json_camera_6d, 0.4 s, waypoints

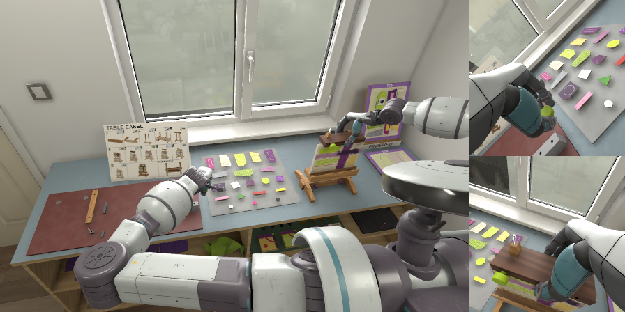R 502 -87 1300, -35 75 56, -23 -65 73, 54, tips 22 15 153, 30 88 155, 6 89 154. L -135 150 1275, -9 65 75, -10 75 -66, 18, tips 21 -37 153, 34 -75 155, 8 -76 154. Base. Camera 1112, 2 -75 -67
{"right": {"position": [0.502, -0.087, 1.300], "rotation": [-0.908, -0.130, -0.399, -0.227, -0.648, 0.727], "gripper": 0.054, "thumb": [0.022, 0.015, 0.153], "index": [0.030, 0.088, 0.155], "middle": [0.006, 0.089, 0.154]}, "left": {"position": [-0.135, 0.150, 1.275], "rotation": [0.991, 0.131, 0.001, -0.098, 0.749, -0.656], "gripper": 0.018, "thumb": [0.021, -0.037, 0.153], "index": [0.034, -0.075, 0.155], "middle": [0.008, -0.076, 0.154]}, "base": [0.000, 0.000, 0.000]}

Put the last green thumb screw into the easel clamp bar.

{"right": {"position": [0.502, -0.087, 1.299], "rotation": [-0.908, -0.129, -0.399, -0.227, -0.649, 0.726], "gripper": 0.039, "thumb": [0.024, 0.049, 0.147], "index": [0.030, 0.068, 0.150], "middle": [0.006, 0.076, 0.149]}, "left": {"position": [0.015, 0.119, 1.266], "rotation": [0.975, 0.206, 0.078, -0.143, 0.859, -0.491], "gripper": 0.003, "thumb": [0.023, -0.048, 0.150], "index": [0.033, -0.068, 0.153], "middle": [0.009, -0.071, 0.152]}, "base": [0.000, 0.000, 0.000]}
